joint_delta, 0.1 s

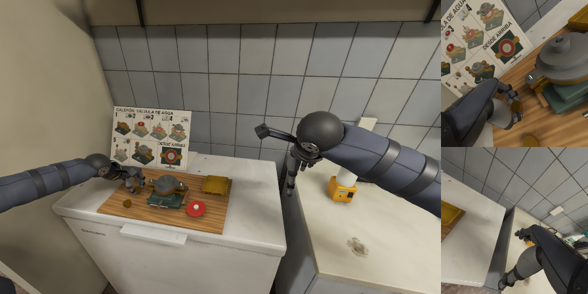R joints 92 17 -75 97 -123 97 -106, 560 5 222, 0 0 -100, 100 0 0, 96, tips 15 -12 123, 21 106 124, 4 106 125, -13 107 122, -28 104 102. L joints 109 94 -123 97 71 -41 26, 476 560 36, 0 0 -100, -97 -22 0, 19, tips 15 -29 124, 24 -63 125, 6 -63 125, -10 -43 56, -22 -42 51. Torso joints 669. Base. Camera 132 36 554, 78 35 -52, 40 -92 0

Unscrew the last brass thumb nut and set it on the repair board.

R500499500499500500500500 L499499499499501500500486t501496499i499502500m500502499r499500500l500500500 B500500500
